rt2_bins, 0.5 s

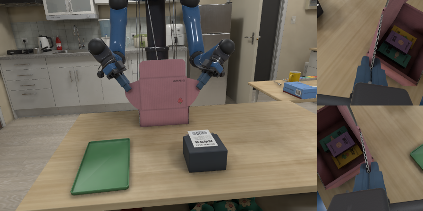R 614 -112 985, 23 58 -78, 94 -33 3, 5. L 581 201 974, 38 -61 -70, -86 -51 -2, 6. Base. Camera 1548 49 1247, -94 -3 -35, -2 100 -4

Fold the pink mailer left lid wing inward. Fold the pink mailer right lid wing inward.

0 113 136 126 133 121 59 255 114 116 126 124 120 196 254 128 128 128
